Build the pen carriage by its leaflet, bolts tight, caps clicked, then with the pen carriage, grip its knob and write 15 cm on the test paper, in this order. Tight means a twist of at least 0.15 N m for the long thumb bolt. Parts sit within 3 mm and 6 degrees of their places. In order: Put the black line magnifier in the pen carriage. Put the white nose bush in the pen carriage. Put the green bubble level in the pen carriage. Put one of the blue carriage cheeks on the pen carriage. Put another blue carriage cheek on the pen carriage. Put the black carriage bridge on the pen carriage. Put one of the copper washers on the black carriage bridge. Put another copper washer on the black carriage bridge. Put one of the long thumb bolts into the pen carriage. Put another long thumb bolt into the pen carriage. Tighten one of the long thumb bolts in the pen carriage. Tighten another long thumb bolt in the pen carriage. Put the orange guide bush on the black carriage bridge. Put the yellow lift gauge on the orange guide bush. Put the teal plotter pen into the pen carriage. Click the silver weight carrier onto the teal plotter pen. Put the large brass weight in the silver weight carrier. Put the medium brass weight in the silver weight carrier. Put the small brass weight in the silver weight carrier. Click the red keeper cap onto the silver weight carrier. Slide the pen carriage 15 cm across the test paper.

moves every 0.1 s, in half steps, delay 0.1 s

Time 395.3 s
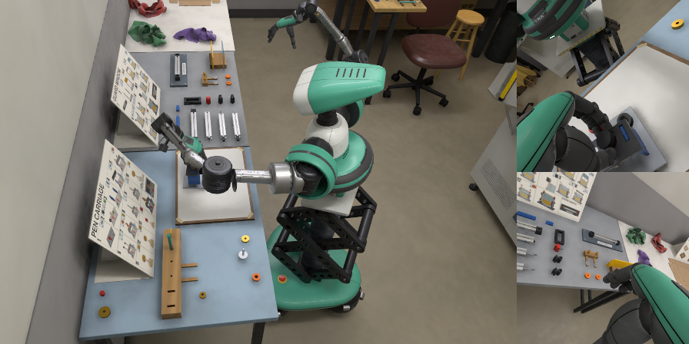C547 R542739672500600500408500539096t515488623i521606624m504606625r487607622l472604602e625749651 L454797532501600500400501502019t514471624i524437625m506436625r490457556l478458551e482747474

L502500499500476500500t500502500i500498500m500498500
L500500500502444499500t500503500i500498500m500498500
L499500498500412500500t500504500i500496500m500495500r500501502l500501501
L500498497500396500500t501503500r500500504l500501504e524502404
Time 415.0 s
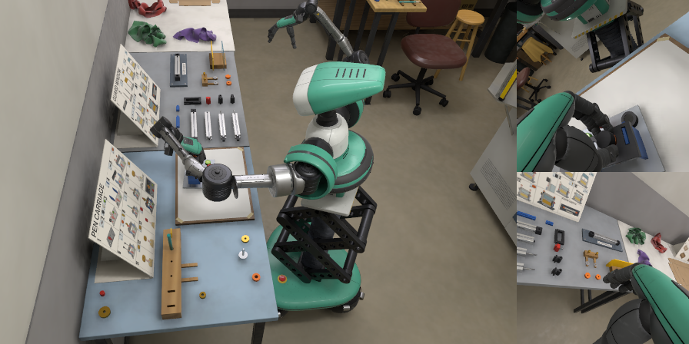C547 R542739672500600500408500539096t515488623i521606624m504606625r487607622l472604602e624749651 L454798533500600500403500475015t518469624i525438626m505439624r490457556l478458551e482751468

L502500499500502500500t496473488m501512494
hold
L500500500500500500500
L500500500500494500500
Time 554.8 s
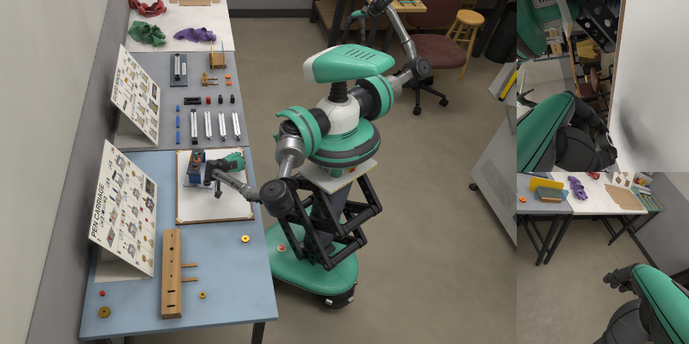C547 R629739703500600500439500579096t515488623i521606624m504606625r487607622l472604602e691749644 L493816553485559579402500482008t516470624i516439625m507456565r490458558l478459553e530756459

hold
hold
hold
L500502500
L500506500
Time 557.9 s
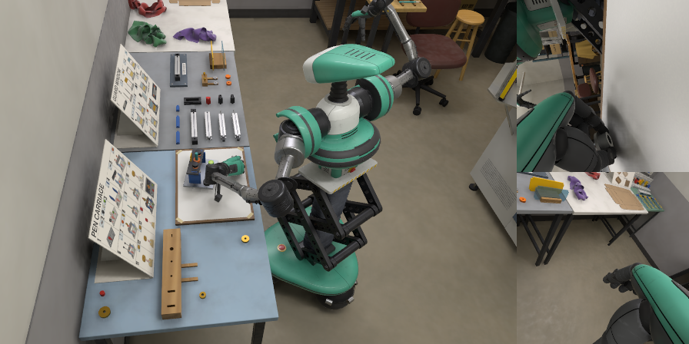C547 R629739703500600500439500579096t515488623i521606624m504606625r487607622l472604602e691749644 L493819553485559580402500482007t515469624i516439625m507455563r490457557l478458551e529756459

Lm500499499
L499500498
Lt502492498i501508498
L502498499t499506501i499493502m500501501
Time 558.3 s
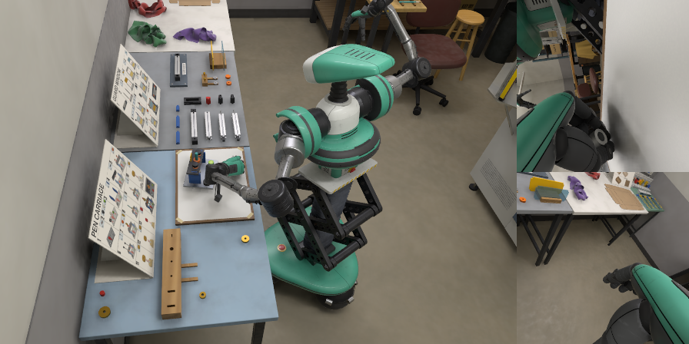C547 R629739703500600500439500579096t515488623i521606624m504606625r487607622l472604602e691749644 L493819552485559579402500482000t516462622i517448623m507454562r490457556l478458551e529756459

Lt499508502i499492502
Lt499507502i499493502
Lt499505501i499495501
Lt500504500i500496500
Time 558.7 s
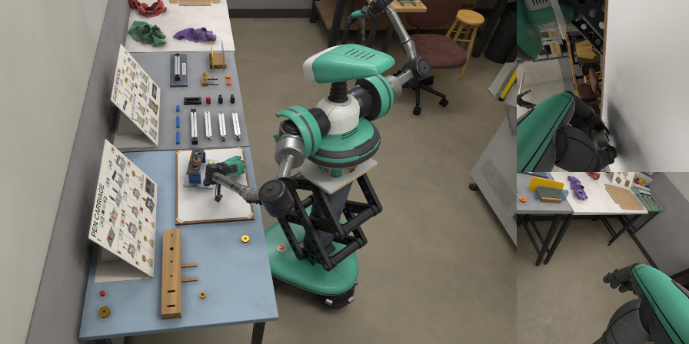C547 R629739703500600500439500579096t515488623i521606624m504606625r487607622l472604602e691749644 L493819552485559579402500482007t515470624i516439625m507456563r490457556l478458551e530756459

Li500497500
hold
Lt500503500i500496500m500500501
Li500496500m500502503r500501504l500500503
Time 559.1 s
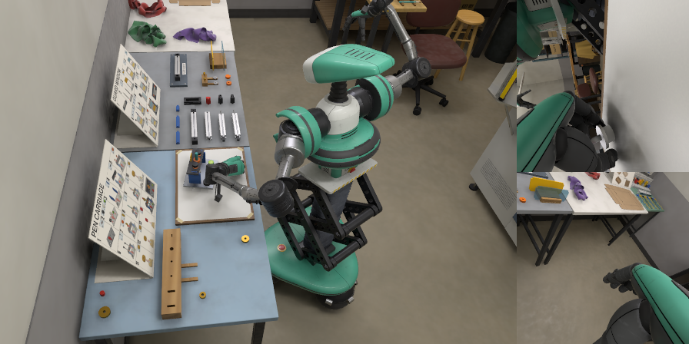C547 R629739703500600500439500579096t515488623i521606624m504606625r487607622l472604602e691749644 L493819552485559579402500482012t515473624i516436625m507456563r490457556l478458551e530756459

Li499496500m500501507l501502505
Lm500501507r500503504l500501503
Lt500504500i500496500m499500506r500501505l501502504
L500498500m499499503r500501505l501501504
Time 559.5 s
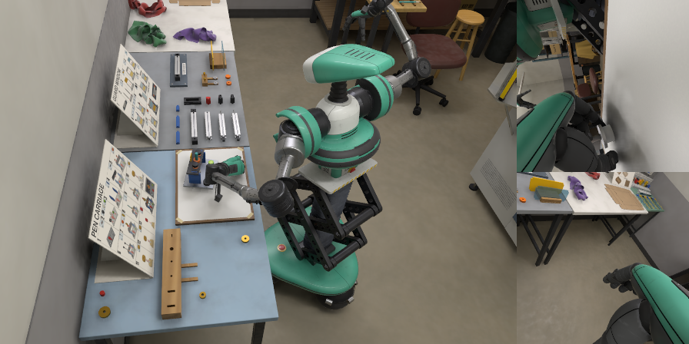C547 R629739703500600500439500579096t515488623i521606624m504606625r487607622l472604602e691749644 L493819552485559579402500482016t515475624i515431625m507457570r490460561l478460555e530756459

Lm500500502r500499503l501501503
Lm500499502r500500502l500500502
Lt500503500i499497500l500500501
hold
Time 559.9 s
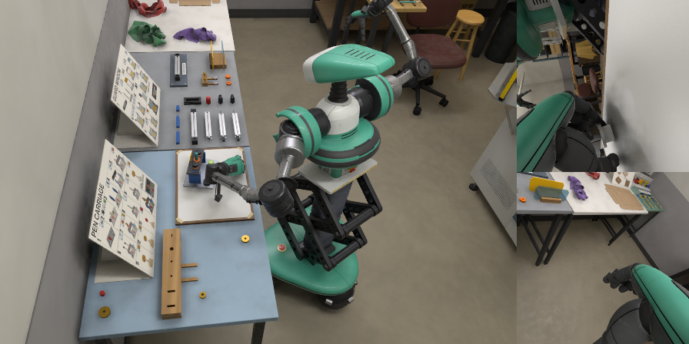C547 R629739703500600500439500579096t515488623i521606624m504606625r487607622l472604602e691749644 L493819552485559579402500482022t515479624i515428625m506457574r490460565l479461559e530756459

hold
Li500499500
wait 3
L503500497t500504500i500496500
L506498492i500497500
L510496487t500506500i500495500
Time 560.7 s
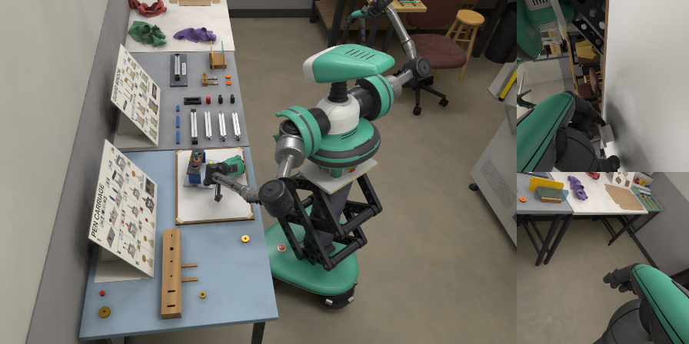C547 R629739703500600500439500579096t515488623i521606624m504606625r487607622l472604602e691749644 L493819552485559579402500482027t515482624i515424625m506456574r490460566l479461560e530756459

L510490484t500502500i500498500
L510484481t500503500i500496500
L507478478
L505470472i500498500
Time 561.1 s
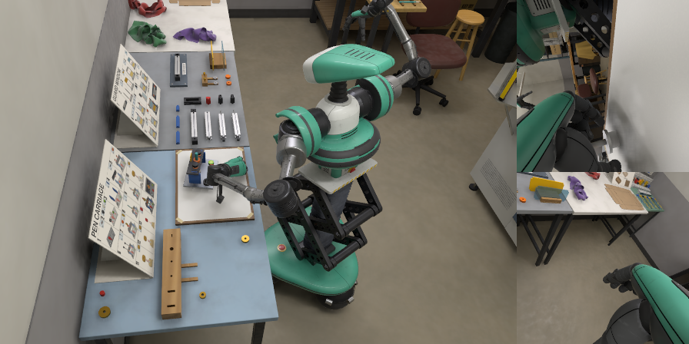C547 R629739703500600500439500579096t515488623i521606624m504606625r487607622l472604602e691749644 L495816549485559579402500482035t515487624i515419625m506456574r490460566l479461560e536754458

L505458469
L503444476
L501438486499500498500
L496448498492492494500
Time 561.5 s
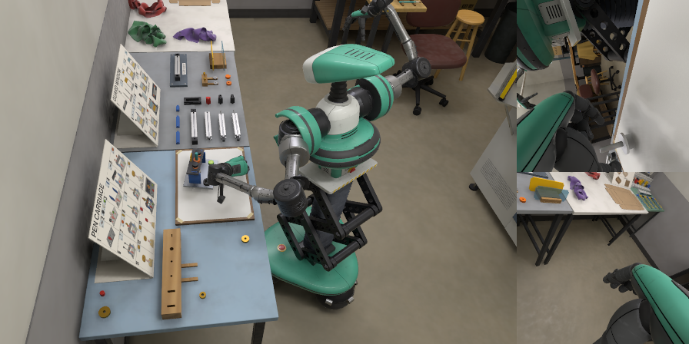C547 R629739703500600500439500579096t515488623i521606624m504606625r487607622l472604602e691749644 L496809544485559579402500482036t515488624i515418625m506456574r490460566l479461560e541752457

L492466506485484489500
L493480511480478486500
L492486509476476484500
L493486511474474482500
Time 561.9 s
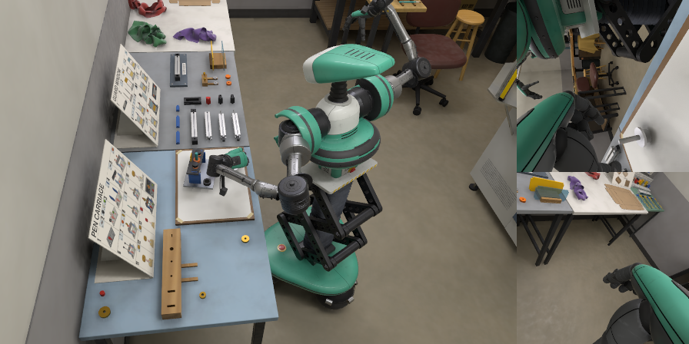C547 R629739703500600500439500579096t515488623i521606624m504606625r487607622l472604602e691749644 L495801544482569570405505470036t515488624i515418625m506456574r490460566l479461560e542746458

L493486511474474482500
L492488512476474484500
L489488512476476484500
L489488512476476481500
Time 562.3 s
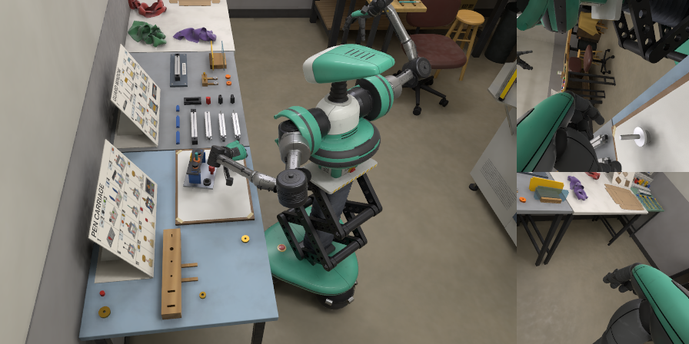C547 R629739703500600500439500579096t515488623i521606624m504606625r487607622l472604602e691749644 L493799545480583553412509452036t515488624i515418625m506456574r490460566l479461560e539739459

L489488512476474481500e475478508
L489488512476474484500e474490506
L489488512476474484500e472488508
L490488513476476484500
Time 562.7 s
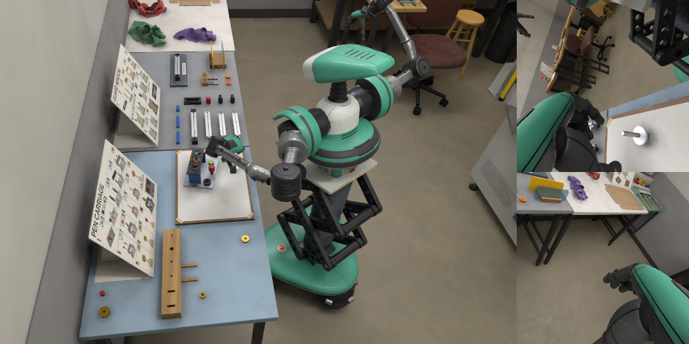C547 R629739703500600500439500579096t515488623i521606624m504606625r487607622l472604602e691749644 L491798547483592536422510438036t515488624i515418625m506456574r490460566l479461560e535737460

L488490513474474482500
L488488513474474482500
L488488513476474484500
L489490512477478485500
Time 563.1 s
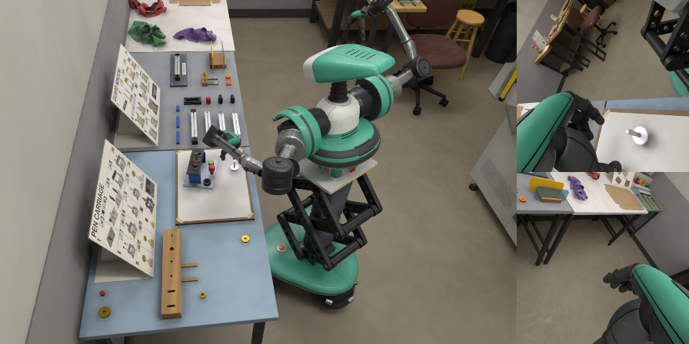C547 R629739703500600500439500579096t515488623i521606624m504606625r487607622l472604602e691749644 L489795549490598517435507424036t515488624i515418625m506456574r490460566l479461560e527732463

L491492511480480486500
L492494506485486489500
L495496504492490494500
L498498501496496498500
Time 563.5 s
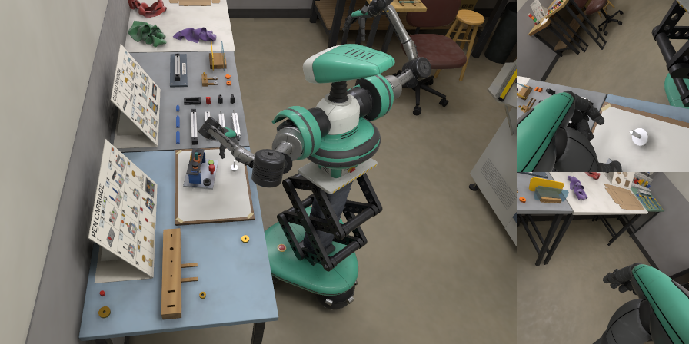C547 R629739703500600500439500579096t515488623i521606624m504606625r487607622l472604602e691749644 L487794550499600502447501415036t515488624i515418625m506456574r490460566l479461560e521728466

hold
L500498500500500500500
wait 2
Lt500501501i500499501m500500501
Lt500506501i502493501m500500511
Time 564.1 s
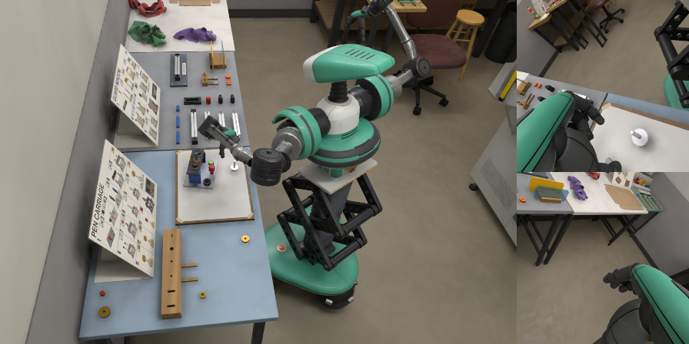C547 R629739703500600500439500579096t515488623i521606624m504606625r487607622l472604602e691749644 L487794550500600500449500414036t515488624i515418625m506456574r490460566l479461560e520728467

Lt500514501i505488501m499486535
Lt501520499i507481499m499463546
Lt501518498i506487499m501443537
Li504490498m501457516
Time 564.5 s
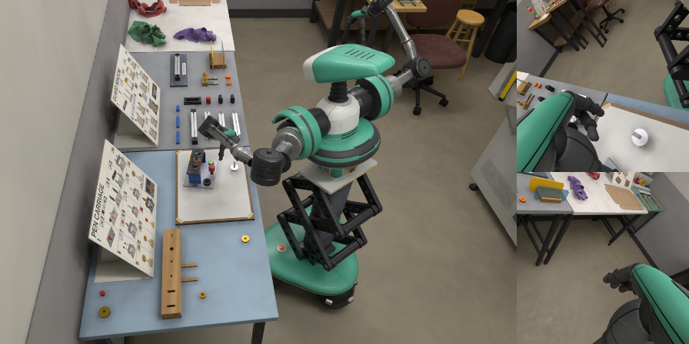C547 R629739703500600500439500579096t515488623i521606624m504606625r487607622l472604602e691749644 L487794550500600500448500414074t515506625i521400626m505433618r490460566l479461560e520728467

L500500500m501474502
Lm500489499
hold
B499502502
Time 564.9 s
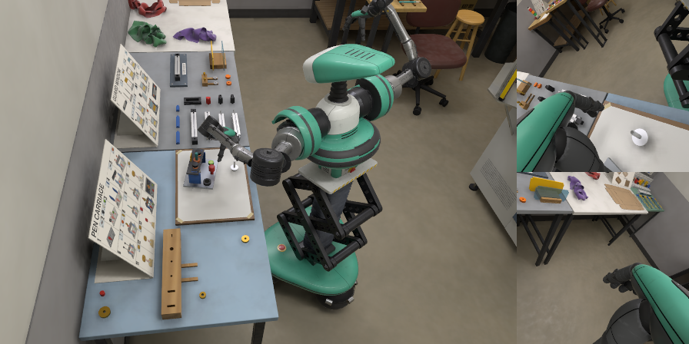C547 R629739703500600500439500579096t515488623i521606624m504606625r487607622l472604602e691749644 L487794550500600500448500414096t515512623i523396625m506395626r490460566l479461560e520728467

B497507508
B493514517
B489521527
B486528536
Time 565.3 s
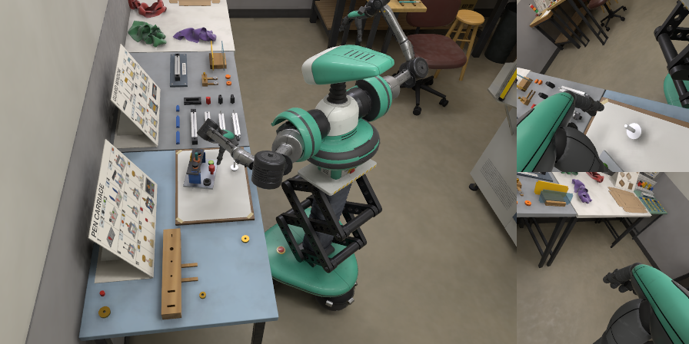C547 R620740700500600500436500577096t515488623i521606624m504606625r487607622l472604602e684749643 L485793541500600500452500412096t515512623i523396625m506394625r490460566l479461560e521728458

B483534544
B479540550
B477543555
B475546559
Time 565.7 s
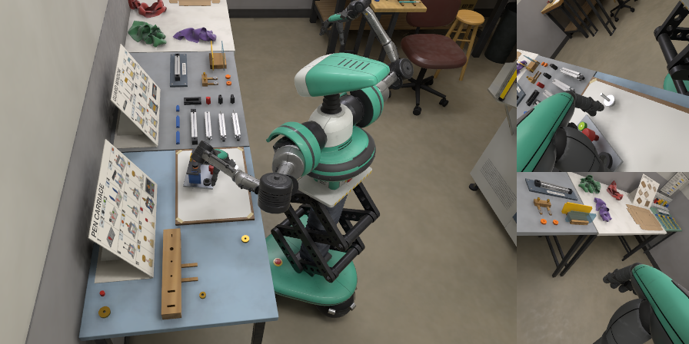C547 R597740688500600500427500569096t515488623i521606624m504606625r487607622l472604602e670749640 L481794515500600500462500407096t515512623i523396625m506394625r490460566l479461560e526728440

B474547561
B474548561
B475547560
B477545557
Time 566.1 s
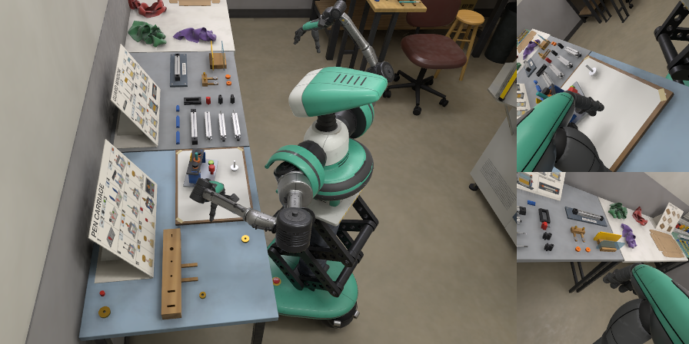C547 R566739665500600500417500556096t515488623i521606624m504606625r487607622l472604602e647749631 L481794475500600500479500402096t515512623i523396625m506394625r490460566l479461560e537728410

B478541553
B481536546
B484531539
B488524530
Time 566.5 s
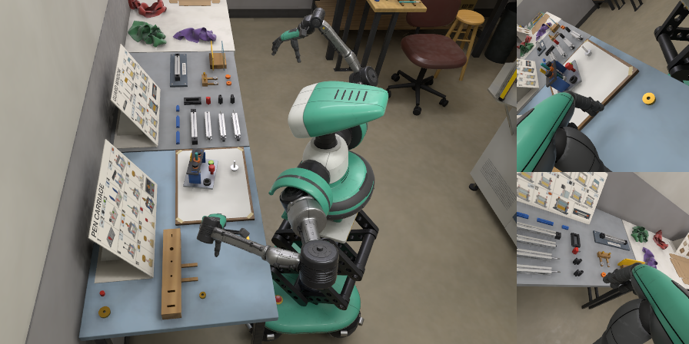C547 R544739642500600501410500543096t515488623i521606624m504606625r487607622l472604602e627749619 L486794442500600501493500400096t515512623i523396625m506394625r490460566l479461560e552728385

B492517522
B496509512
hold
hold
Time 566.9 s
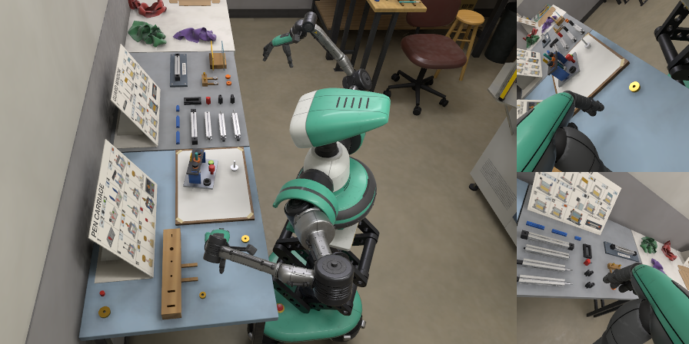C547 R536739633500600501408500538096t515488623i521606624m504606625r487607622l472604602e619749614 L489794430500600501498501400096t515512623i523396625m506394625r490460566l479461560e559728375

hold
hold
hold
hold
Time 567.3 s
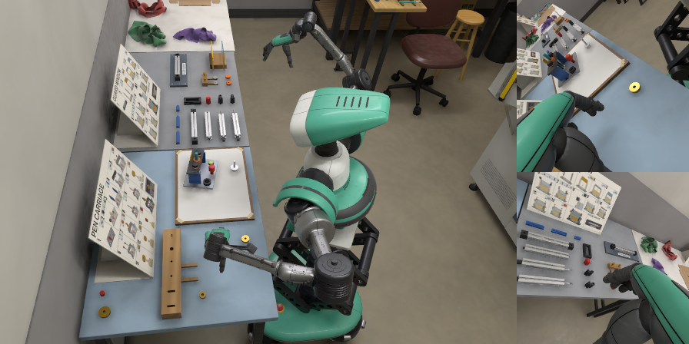C547 R536739634500600500408500538096t515488623i521606624m504606625r487607622l472604602e619749614 L489794431500600500498500400096t515512623i523396625m506394625r490460566l479461560e559728375

L500500500
hold
hold
hold
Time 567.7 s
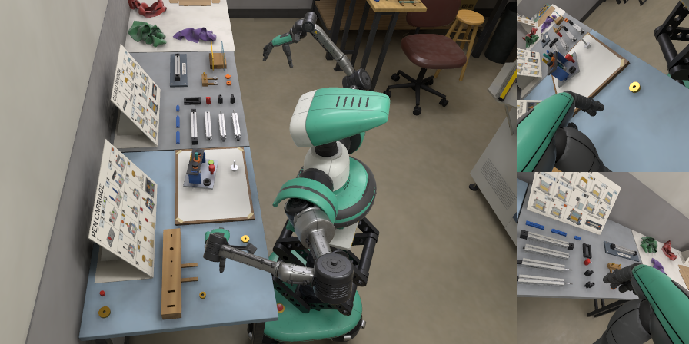C547 R536739634500600500408500538096t515488623i521606624m504606625r487607622l472604602e619749614 L489794431500600500498500400096t515512623i523396625m506394625r490460566l479461560e559728375

L498494513t500499500i500501500
L493490532t500494502i500503501m500502500r500500499l500500499
L488488560500498500500r500500501l501500500
L483492582503496500500t500493501i500502500m500507500
L480492601503494500500i500501499m500505500r500500501l500500501
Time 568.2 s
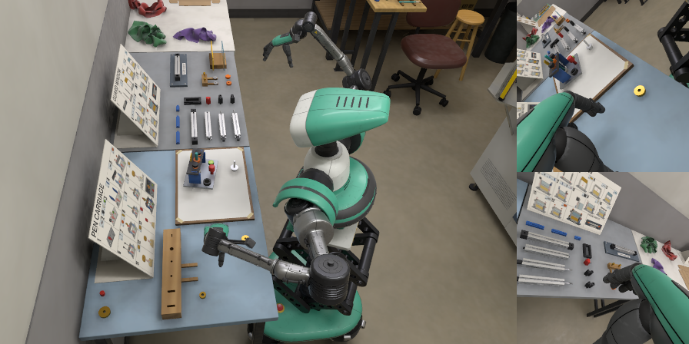C547 R536739634500600500408500538096t515488623i521606624m504606625r487607622l472604602e619749614 L488792437500600500498500400096t515508624i523399626m506396625r490460565l479461559e555728374

L479494612503494500500t499494500i500503499m500506500
L479494617503496500500i501504499m500505500
L480496619503496500500t500494500m500507500
L483496619503496500500t500492500i500508499m500511500
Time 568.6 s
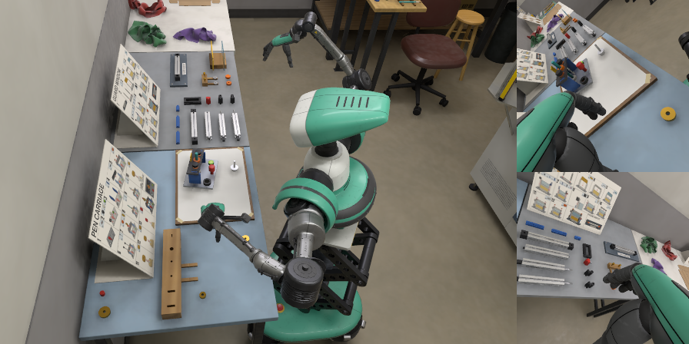C547 R536739634500600500408500538096t515488623i521606624m504606625r487607622l472604602e619749614 L483791461500600501502501400081t515501625i524406626m506404625r490460566l478461560e531736374

L487498621504496502500t500495500i500509500m500506500
L492502620504494502500t500492500i500509500m500505500
L497504620504494502500t500497500i500504500m500505500
L506506621504494502500t500497500i500503500
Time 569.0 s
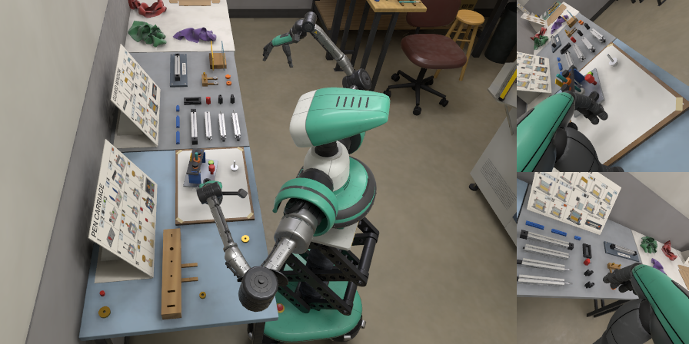C547 R536739634500600500408500538096t515488623i521606624m504606625r487607622l472604602e619749614 L480791482500600502505502400065t515494625i524415626m506412625r490460566l478461560e512756381

L513508620503494503500t500498500i500503500m500505500
L519512618501494502500t500497500m500504500
L523516617501494502500i500503500m500504500e441544610
L529520614t500497500
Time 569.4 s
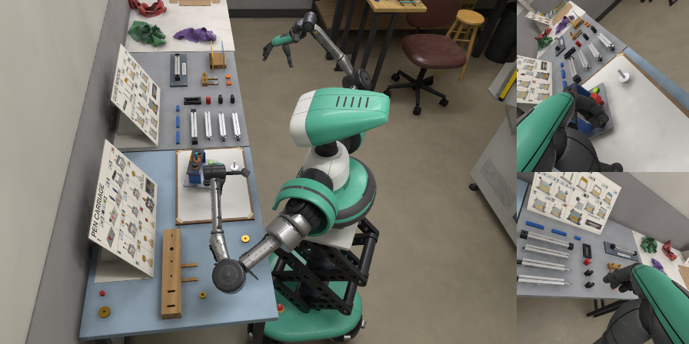C547 R536739634500600500408500538096t515488623i521606624m504606625r487607622l472604602e619749614 L482793505500600503509503400056t515490625i524419626m506418625r490460566l478461560e494776402

L533520613503496503500t500496500i500502500m500503500
L535522612503494500500
L536522611503494500500i500503499m500503499r500500499l501500499
L533522601501496502500t500493499i500506499m500505499r500500498l501500498
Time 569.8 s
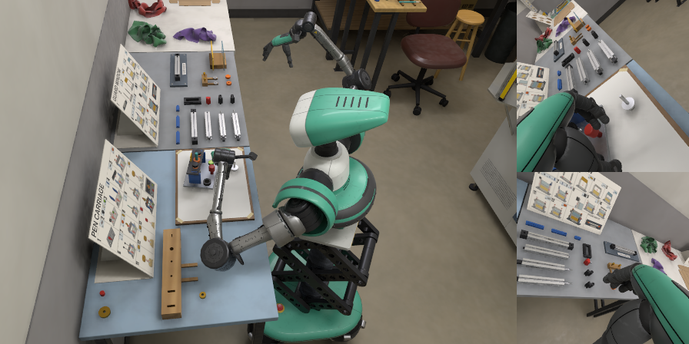C547 R536739634500600500408500538096t515488623i521606624m504606625r487607622l472604602e619749614 L488798531500600504513504401049t515486625i524422626m506422625r490460566l478461560e485784430

L530520588503496503500t500499500i500501500m500501500r500500499l501500500
L520520564t500494499i500502500m500502500l500500499
L512518539t500501500i500498500m500498500r500500501l500500501
L504512517
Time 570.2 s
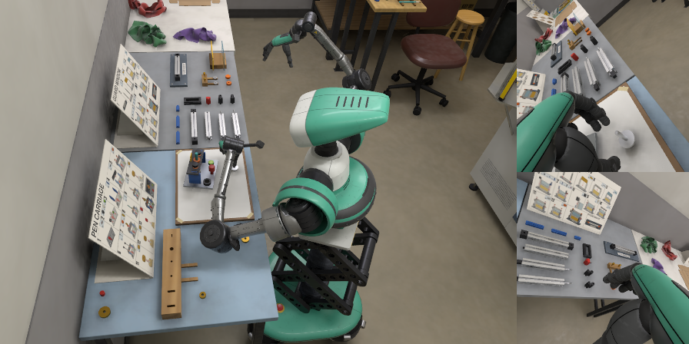C547 R536739634500600500408500538096t515488623i521606624m504606625r487607622l472604602e619749614 L493802547500600505515505401041t515481624i524425625m506425625r490460565l479461559e485786443

hold
hold
Lt500501500
hold
L501506502
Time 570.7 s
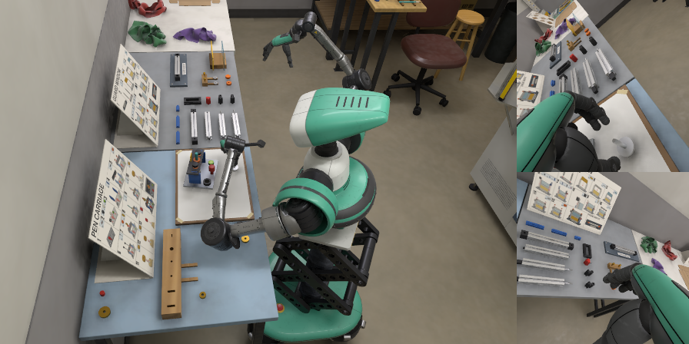C547 R536739634500600500408500538096t515488623i521606624m504606625r487607622l472604602e619749614 L493803549499600506515506401045t515483624i524423625m506423625r490460566l479461560e485786444

L503516503
L501528504
L500538503
L501544502
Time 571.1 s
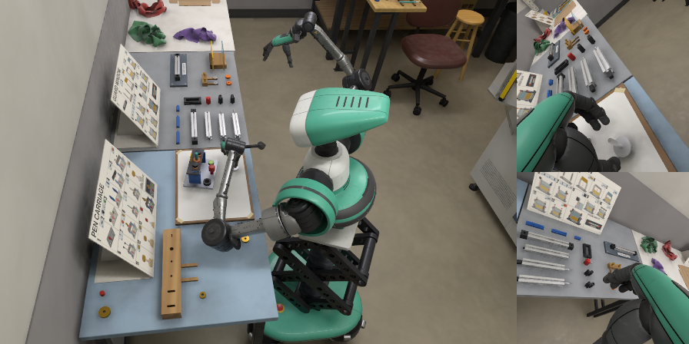C547 R536739634500600500408500538096t515488623i521606624m504606625r487607622l472604602e619749614 L493807549499600505515506401045t515483624i524423625m506423625r490460566l479461560e486788444

L503544500
L500540500
L500532500
L500522500
